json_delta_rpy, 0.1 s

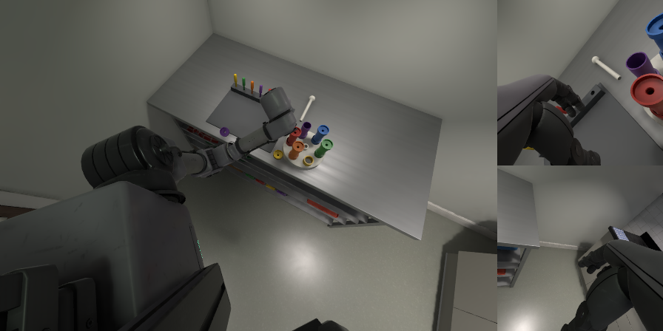R 486 -386 1226, 0 0 -100, 100 0 0, 96, tips 15 -12 123, 26 105 124, 5 106 125, -16 106 122, -40 102 103. L 449 429 1032, -11 18 -98, -81 -58 -2, 62, tips 15 -9 125, 24 -85 125, 5 -86 125, -11 -40 66, -27 -38 59. Base. Head 69 69. Camera 180 52 1614, 13 34 -93, 93 -36 0

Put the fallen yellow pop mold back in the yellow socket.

{"left": {"position": {"x": -12.2, "y": 8.1, "z": -2.9}, "rotation": {"roll": -0.6, "pitch": -1.0, "yaw": 4.0}, "grip": 0.65}}
